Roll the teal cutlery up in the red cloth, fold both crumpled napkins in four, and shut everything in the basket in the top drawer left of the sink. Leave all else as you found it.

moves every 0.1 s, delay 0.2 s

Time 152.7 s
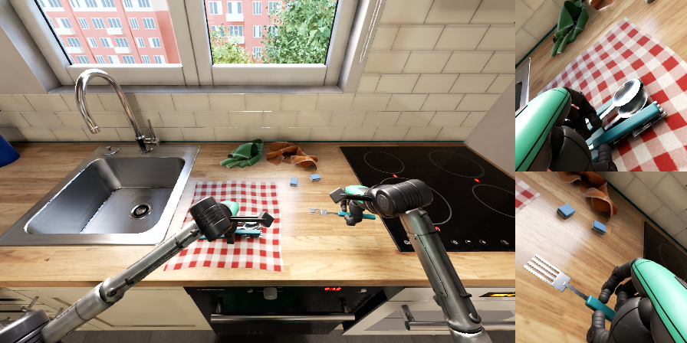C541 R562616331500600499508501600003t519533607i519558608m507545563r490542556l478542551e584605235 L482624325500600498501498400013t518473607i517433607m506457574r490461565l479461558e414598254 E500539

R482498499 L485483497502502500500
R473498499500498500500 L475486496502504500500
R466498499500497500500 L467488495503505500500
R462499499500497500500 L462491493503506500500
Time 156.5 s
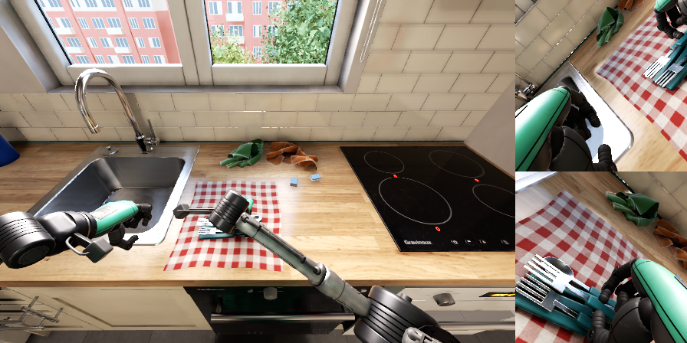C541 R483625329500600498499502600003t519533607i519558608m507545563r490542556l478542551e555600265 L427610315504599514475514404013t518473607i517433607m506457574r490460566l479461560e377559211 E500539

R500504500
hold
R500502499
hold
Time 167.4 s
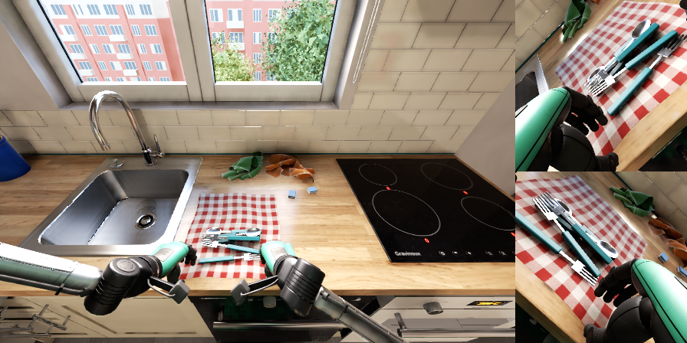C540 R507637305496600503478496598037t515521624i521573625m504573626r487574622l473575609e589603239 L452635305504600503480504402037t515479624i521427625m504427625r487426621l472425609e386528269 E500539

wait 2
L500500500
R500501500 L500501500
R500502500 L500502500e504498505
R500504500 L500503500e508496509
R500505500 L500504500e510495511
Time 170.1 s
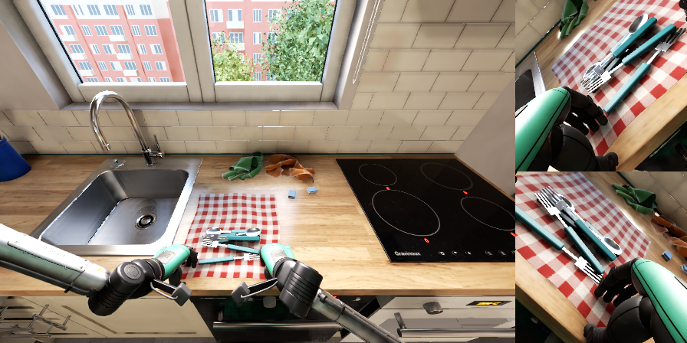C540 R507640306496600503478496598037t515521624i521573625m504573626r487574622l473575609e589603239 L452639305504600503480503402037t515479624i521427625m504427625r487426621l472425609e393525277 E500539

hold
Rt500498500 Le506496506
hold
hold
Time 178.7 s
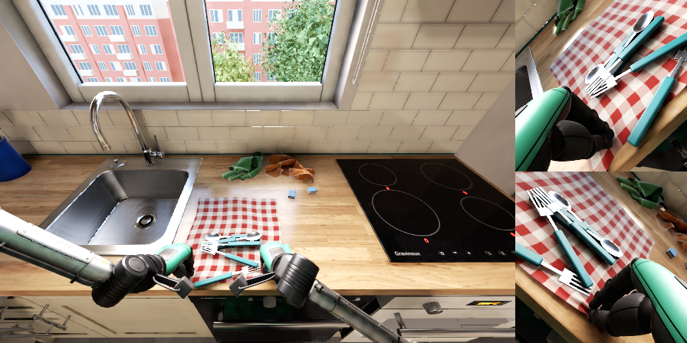C540 R507640306498600497479503598000t515539625i521553626m504552626r487547622l472549610e587603241 L452639305503600498480498402000t515456625i522449626m503453625r487453621l473451610e396522280 E500539

R502491502 L499491501t504470486
R501488502t504533485i500481492 L499488502t505470486i499519491
R501487502 L499487503e496491492
R501487503 L499487503e493492490
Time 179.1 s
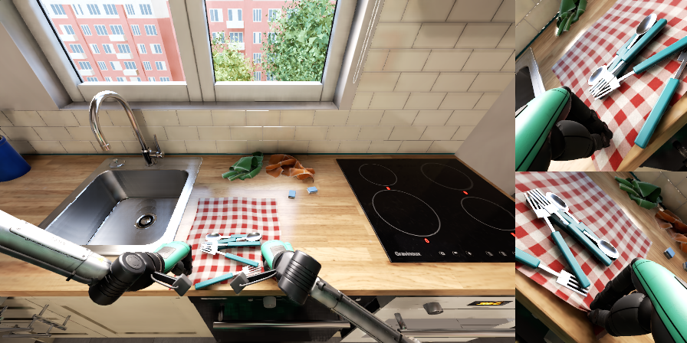C540 R508638306498600496479503598000t515540625i520552626m504550625r487547622l472549610e587603241 L452636306503600497480498402000t513454624i520449626m502454625r487453621l473451610e395520278 E500539

R500487504m500492496 L500487504t502504500i500501499m502496500r500496500l500497500e495493491
R500487505 L500488504e497491493
R500489504 L500490504
R501492503 L500492503t501491496i500507497m500501499
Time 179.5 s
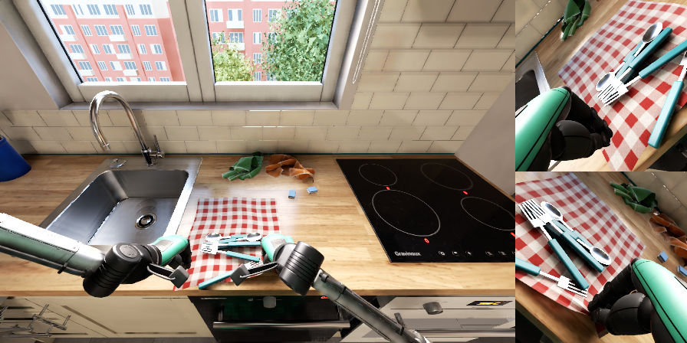C540 R508632307498600496479503598000t513542625i522548625m503551626r487547622l472549610e587603243 L452631307503600498480498402000t514455624i521447626m503452625r487451621l473449609e393516275 E500539

R501495502 L500495502t501492497i500506498m500501499
R500497501 L500497501t501496499i500504499m499500500
Lt501498499
Li500504499
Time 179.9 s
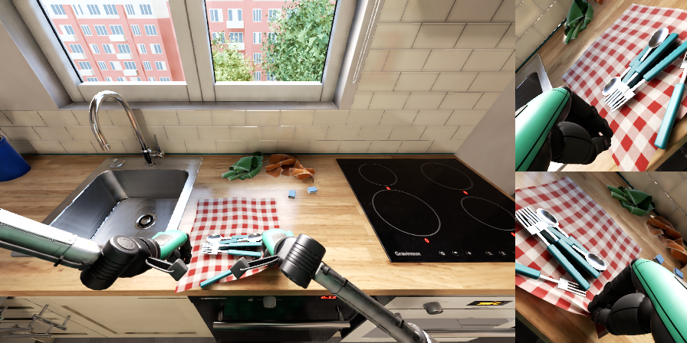C540 R508629309498600496479503598000t513542625i522548625m503551626r487547622l472549610e586603245 L452628308503600497480498402000t514456624i522447626m504451625r487449621l473448610e393513273 E500539

Lt500498499i500503499m501500500
hold
Lt500497499
hold
Ll500499500
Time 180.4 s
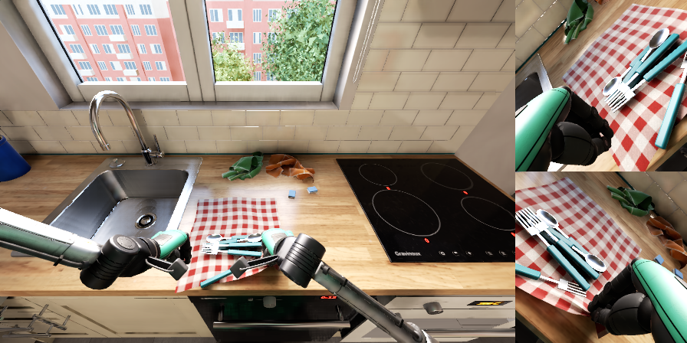C540 R508629309498600496479503598000t513542625i522548625m503551626r487547622l472549610e586603245 L451628308503600497480498402000t514457624i522448626m504450625r487449621l473448610e393513273 E500539

L501501499t500503500i500497501m500496501r500495501l499495500
L501502497t500513501i501488501m500486502r500489500l499487500
L503503495t500519500i501483500m500482500r500486500l499486500
L504504493t500517500i499485500l500487500
L504506493500501500500t500509500i499492499m500492499r500491500l501492500
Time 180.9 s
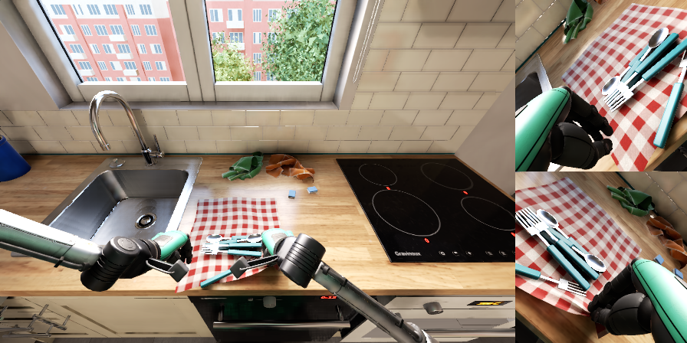C540 R508629308498600496479503598000t513542625i522548625m503551626r487547622l472549610e586603245 L452629307503600497480498402007t514464624i522441627m504442626r487442622l472439610e393514273 E500539

L504507493m500497500
L503509494
L503510495i499500500
L502510498
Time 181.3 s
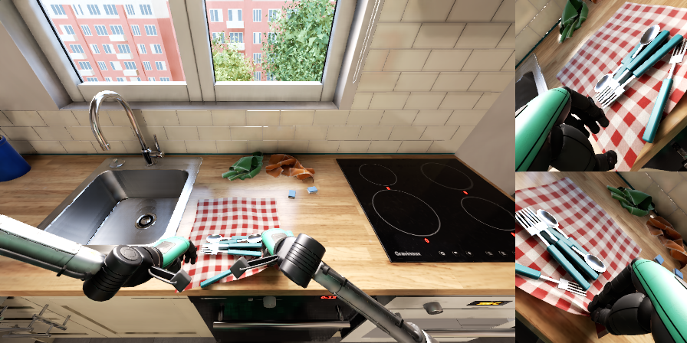C540 R508629308498600496479503598000t513542625i522548625m503551626r487547622l472549610e586603245 L454631305503600497480498402031t514476624i522430626m504431625r487431622l473429610e393517275 E500539

L501509498
L500507499e503504505
L500505499e503503504
hold
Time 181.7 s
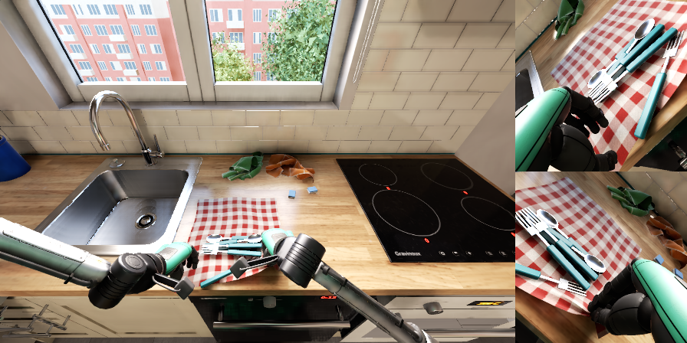C540 R508629308498600496479503598000t513542625i522548625m503551626r487547622l472549610e586603245 L454635303503600497480498402031t514476624i521430626m504431625r487430622l473429610e393521276 E500539

hold
hold
hold
hold
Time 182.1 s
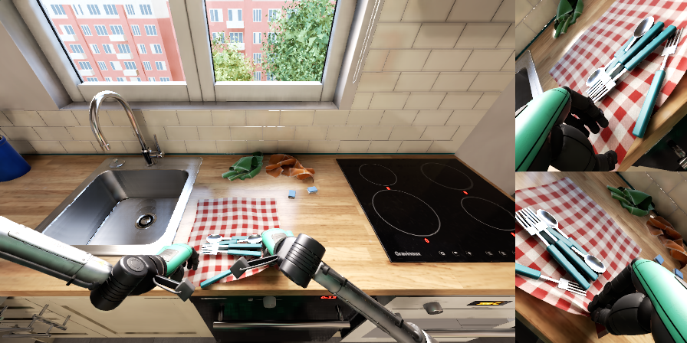C540 R508629308498600496479503598000t513542625i522548625m503551626r487547622l472549610e586603245 L454636303503600497480498402031t514476624i521430626m504431625r487430622l473429610e394522277 E500539

L501501500
L501502500
L500504500
L500504500
L500504500
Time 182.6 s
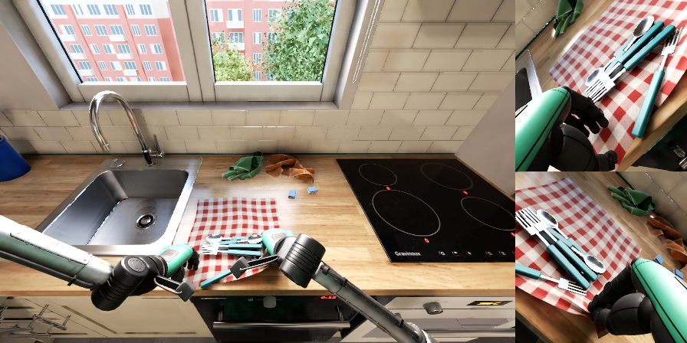C540 R508629308498600496479503598000t513542625i522548625m503551626r487547622l472549610e586603245 L454637304503600497480498402031t514476624i521430626m504431625r487430622l473429610e394522278 E500539

L500504500e504502504
L500503499e507499506
L500502499e505500504
L500500500e498503498
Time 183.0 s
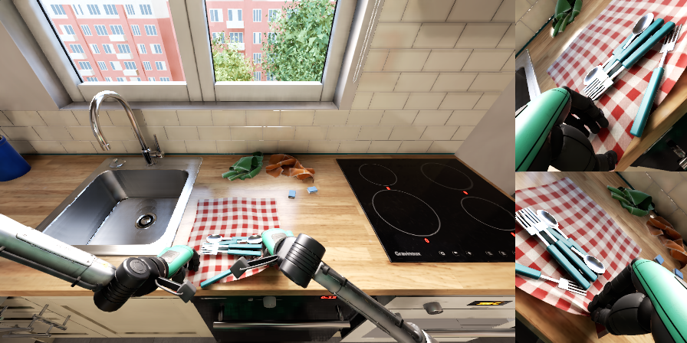C540 R508629309498600496479503598000t513542625i522548625m503551626r487547622l472549610e586603245 L454639304503600498480498402031t514476624i521431626m504431625r487430622l473429610e395524279 E500539

hold
hold
hold
Li501500499
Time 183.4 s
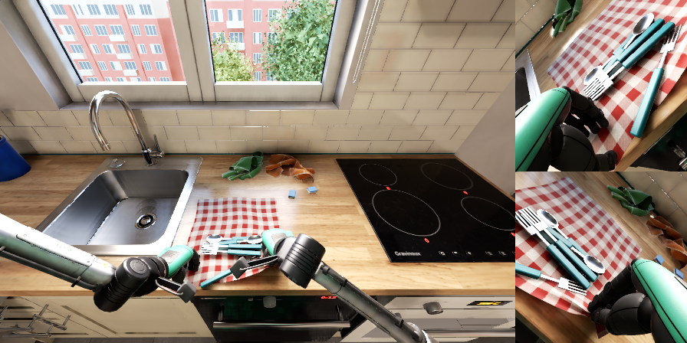C540 R508629308498600496479503598000t513542625i522548625m503551626r487547622l472549610e586603245 L454638304503600498480498402030t514476624i521431626m504431625r487430622l473429610e395524279 E500539

hold
L500500499m500499500
L500501499
L500502499i499500501
hold
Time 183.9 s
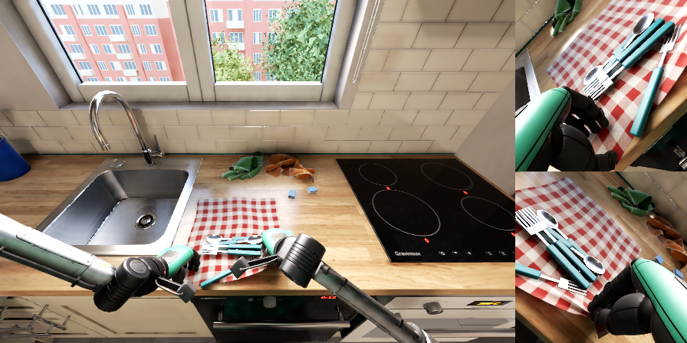C540 R508629308498600496479503598000t513542625i522548625m503551626r487547622l472549610e586603245 L454638304503600497480498402031t514476624i522431625m504431625r487430622l473429610e395524279 E500539

hold
Lm500499501
hold
hold
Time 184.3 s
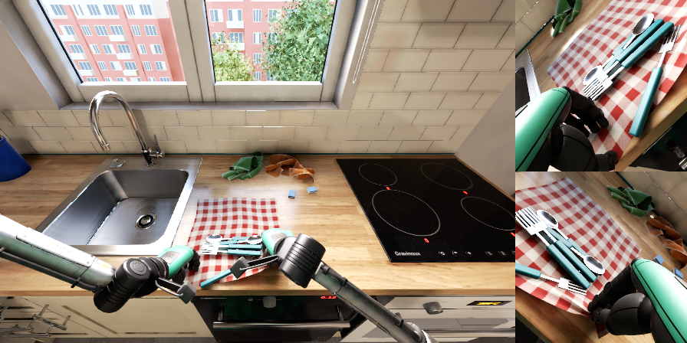C540 R508629309498600496479503598000t513542625i522548625m503551626r487547622l472549610e586603245 L454639304503600498480499402031t514476624i521431626m504431625r487430622l473429610e394524279 E500539

Le505498504
hold
Li500499500
Lm499499501
Lt501495500i500505500m500504501r500505500l500505500
hold
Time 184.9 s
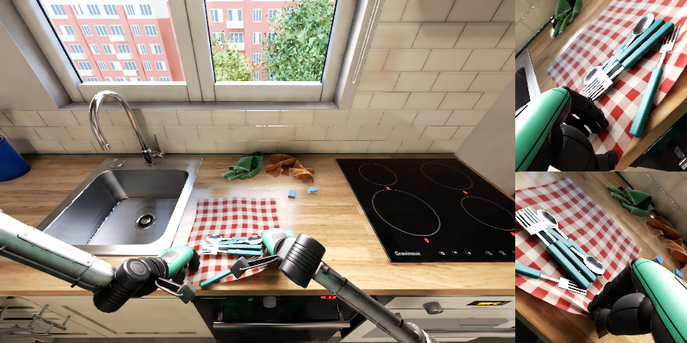C540 R508629309498600496479503598000t513542625i522548625m503551626r487547622l472549610e586603245 L454638304503600498480499402031t514476624i521431625m504431625r487430622l473429610e395523279 E500539

L499503500t500495500i500506500m500505500r500505500l500505500
Lt500495500i500506500m500505500r500505500l500506500
Lt500496500i500506500m500505500r500505500l500506500
L499502498t500496500i500506500m500504500r500505500l500506500
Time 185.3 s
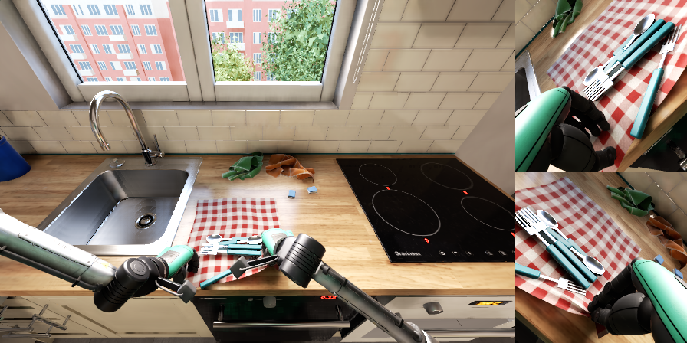C540 R508629309498600496479503598000t513542625i522548625m503551626r487547622l472549610e586603245 L454639304503600498480499402020t515471624i521436626m504436625r487436622l472434610e395523279 E500539

Lt500496500i500506500m500505500r500505500l500506499
Lt500495500i500506500m500504500r500505500l500506499
Lt500495500i500506500m500505500r500505500l500506500
Lt500495500i500506499m500505500r500506500l500505500
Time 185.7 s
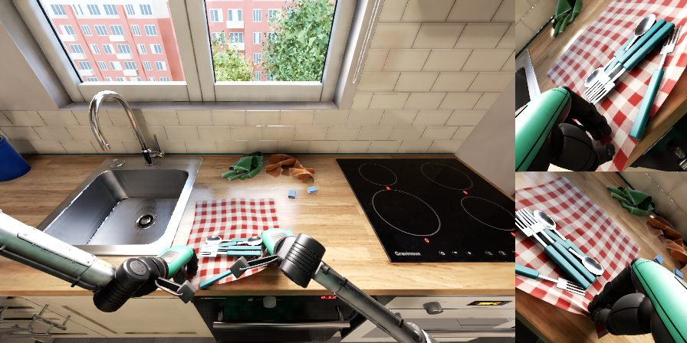C540 R508629308498600496479503598000t513542625i522548625m503551626r487547622l472549610e586603245 L454638304503600498480499402008t515466624i521444626m504442625r487442622l472442609e395523279 E500539

L500503499t500495500i500506499m500505500r500506500l500505500
Lt500495500i500505499m500505500r500506500l501505500
Lt500494500m500504501r500505500
L499502500t500493500m500504501
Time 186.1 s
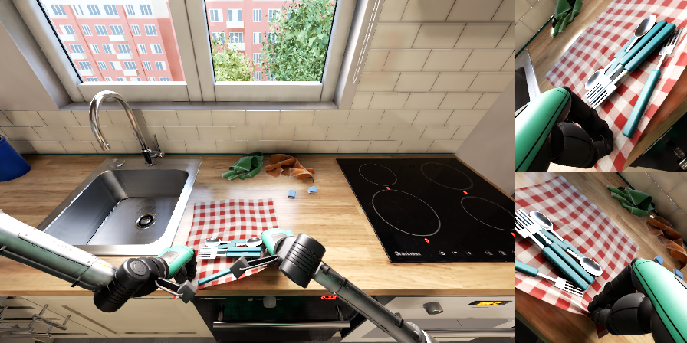C540 R508629309498600496479503598000t513542625i522548625m503551626r487547622l472549610e586603245 L454639304503600498480498402000t515461625i521450626m504449625r487449622l472449609e395523280 E500539

Lt500492499m500504500
Lt500492497i499505498m500502499
Lt501486495i499508497m500504498
L499502499t501484494i499510496m500505498
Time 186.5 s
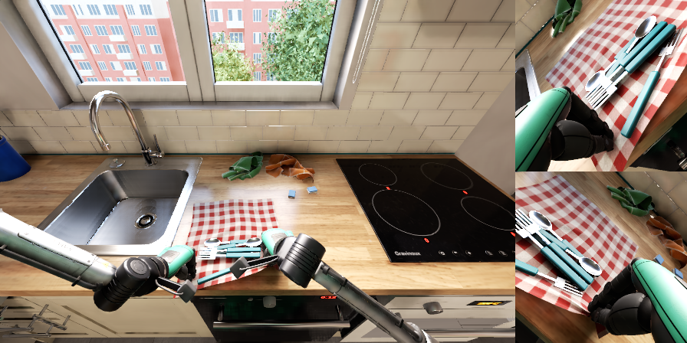C540 R508629309498600496479503598000t513542625i522548625m503551626r487547622l472549610e586603245 L454638304503600498480498402000t515459626i521450626m504452626r487453622l473452609e395523279 E500539

Lt501484495
hold
L500502500
L500503499
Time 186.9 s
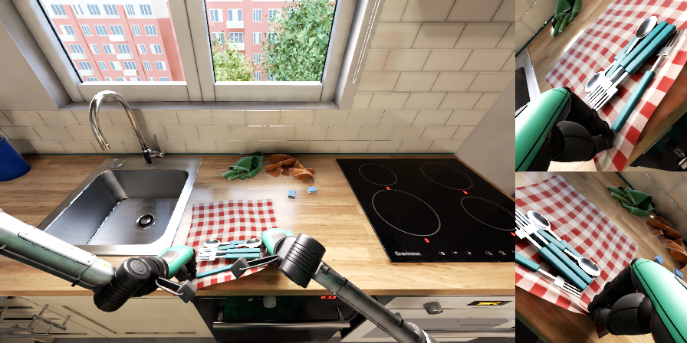C540 R508629308498600496479503598000t513542625i522548625m503551626r487547622l472549610e586603245 L454638304503600497480498402000t515457625i522449626m503454625r487453622l473452609e395523279 E500539

Lm501502499
L499502500
hold
hold
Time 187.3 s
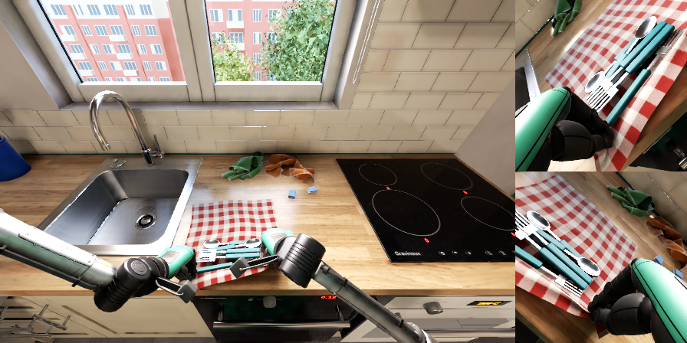C540 R508629309498600496479503598000t513542625i522548625m503551626r487547622l472549610e586603245 L454639304503600498480498402000t515456625i522449626m504454625r487453622l473452609e396523280 E500539

hold
hold
L500501500t501479492i498514494m501504498
L499499500t503470486i497519491m501507496
L499495501t503470486
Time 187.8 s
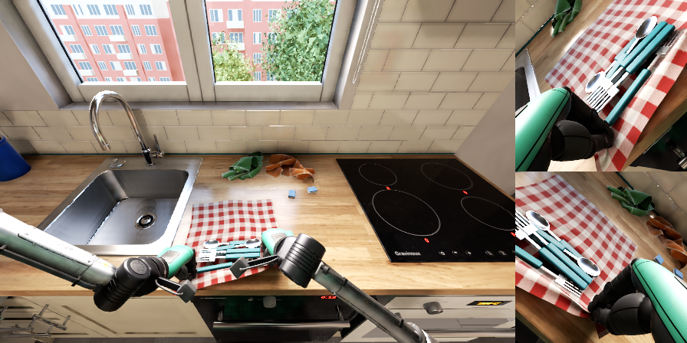C540 R508629309498600496479503598000t513542625i522548625m503551626r487547622l472549610e586603245 L454639304503600497480498402000t515456625i522449626m504454625r487453622l473452609e395523280 E500539

L499491501t504472487
L499488502t504472486e503486498
L499487502i497520491e503486497
L499486504t504473487e500489494
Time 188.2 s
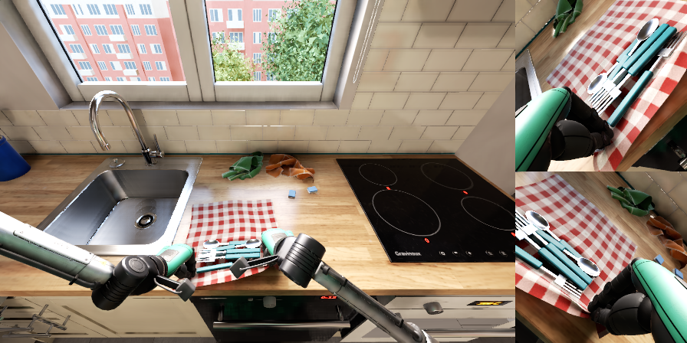C540 R508629308498600496479503598000t513542625i522548625m503551626r487547622l472549610e586603245 L454637304503600497480498402000t514453624i522448626m505454625r487453622l473452609e395521278 E500539

L500487504e494492491
L499488504e495495491
L499489504t500505500i498501499m499495500r500496500l500496500e496495492
L499492503e497495494
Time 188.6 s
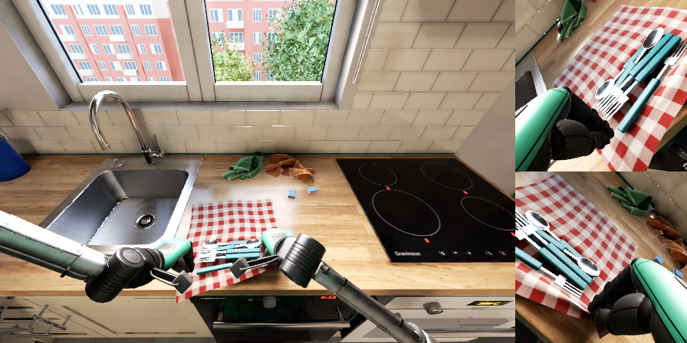C540 R508629309498600496479503598000t513542625i522548625m503551626r487547622l472549610e586603245 L454632305503600497480498402000t515451624i523448626m505454625r487453622l473452609e394517276 E500539

L500495502e499497497
Lt501494497i499508497m499498501e501498500
Lt501496498i499507498
L500499500t501500500i500505499m499497502
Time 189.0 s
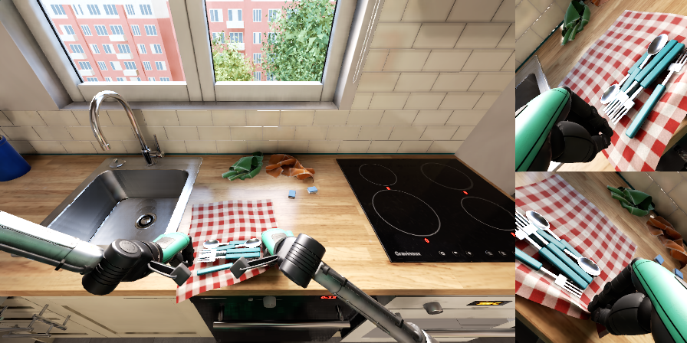C540 R508629308498600496479503598000t513542625i522548625m503551626r487547622l472549610e586603245 L453628306503600497480498402000t515454623i522446626m504453623r487450622l473448609e393515274 E500539

Li500504499
Lt500502500m499496502
Li499503499
hold
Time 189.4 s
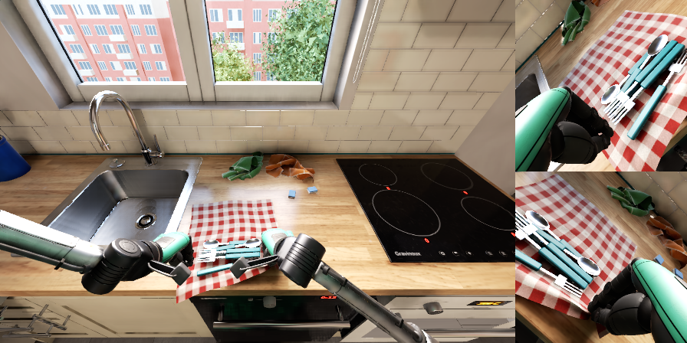C540 R508629308498600496479503598000t513542625i522548625m503551626r487547622l472549610e586603245 L453628306503600497480498402000t515454623i522447627m503453624r487450622l473448609e393514274 E500539

Lt500499499
Lt501498499e497503498
Li500502499m501500500e489512492
Le478522483
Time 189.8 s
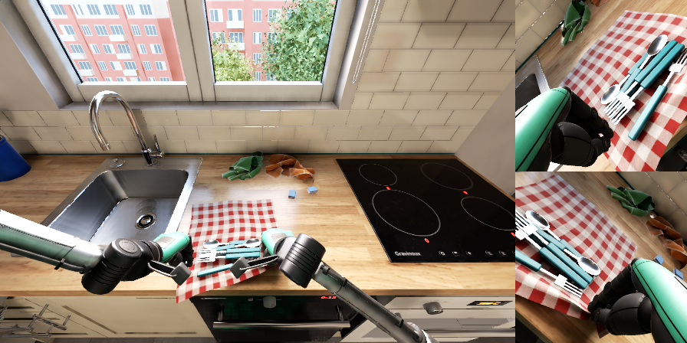C540 R508629308498600496479503598000t513542625i522548625m503551626r487547622l472549610e586603245 L453628306503600497480498402000t514456623i522448626m503450626r487450622l473448609e393514274 E500539

L500500500e475528479
Lm500501499e476531477
Le479530477
Le484525480
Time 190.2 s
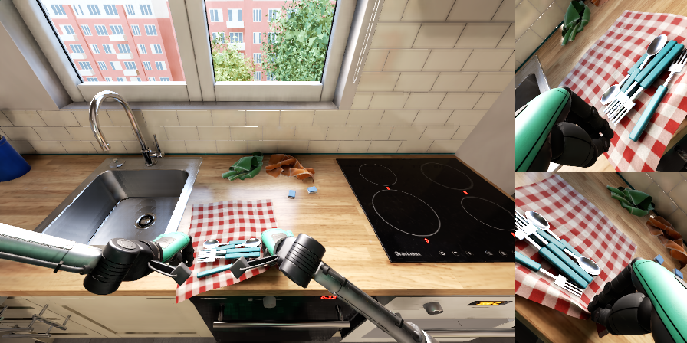C540 R508629308498600496479503598000t513542625i522548625m503551626r487547622l472549610e586603245 L454628306503600497480498402000t514456623i522448626m503449626r487449622l473448609e386521268 E500539

hold
hold
hold
hold
